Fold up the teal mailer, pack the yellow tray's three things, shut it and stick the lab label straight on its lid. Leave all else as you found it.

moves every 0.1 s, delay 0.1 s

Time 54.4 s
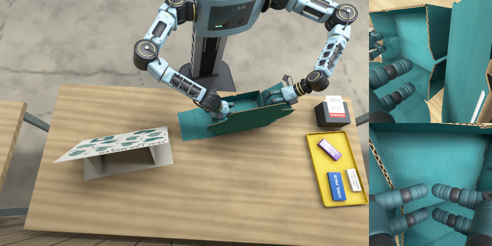C571 R548754349544589509588455517002t519490609i519509609m481509609r481491610e460686383 L599746360435574487573567514042t519529613i519471613m481471613r481529613e665693436

L491489498500499501500r500499499
R499508501r500496502 L483479496500499503500t500499499
L473472494499500505500
L466470493499500508500
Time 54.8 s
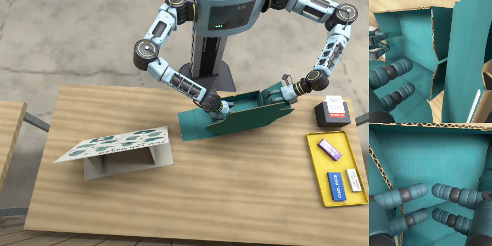C571 R548754349544589509588455517003t520490609i519509609m481509609r481490609e460686383 L597744359434574486572567515042t519529613i519471613m481471613r481529613e665693435

L462474492498500512500
Rt499498502 L461482492497500515500
L464495493497500515500e492511488
L471507494497500513500
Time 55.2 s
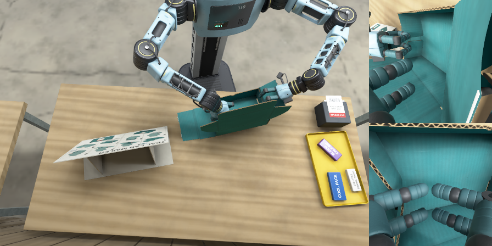C571 R547754349544590509588455517002t520490609i519509609m481509609r481489609e460686383 L585735357426565485564576513042t519529613i519471613m481471613r481529613e663693432

Rr500498503 L483517497498500508500
L498521500499500502500
Rt499499501r500499502 L517519504501500493500r500499499
Rr500500502 L531516507503500487500
